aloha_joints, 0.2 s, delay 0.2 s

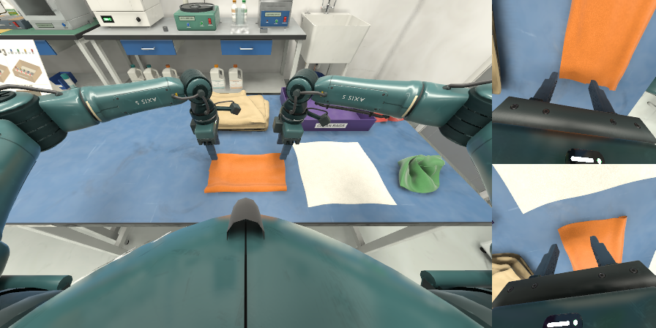R joints 89 33 -95 93 -90 81 -30, 485 -120 73, 0 6 -100, -100 0 0, 60. L joints 85 31 -91 93 -93 84 -28, 483 102 73, 0 -7 -100, -100 0 0, 60. Torso joints 347. Base. Head 0 52. Camera 105 0 468, 62 0 -78, 0 -100 0
[1.484, 0.538, -1.580, 1.619, -1.616, 1.461, -0.489, 0.54, 1.547, 0.577, -1.666, 1.629, -1.568, 1.414, -0.524, 0.55, 0.347, 0.000, 0.000, 0.000, -0.001, 0.900]

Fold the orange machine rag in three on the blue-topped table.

[1.458, 0.594, -1.598, 1.780, -1.660, 1.438, -0.379, 0.61, 1.526, 0.633, -1.682, 1.784, -1.608, 1.393, -0.421, 0.62, 0.347, 0.000, 0.000, 0.000, -0.004, 0.899]
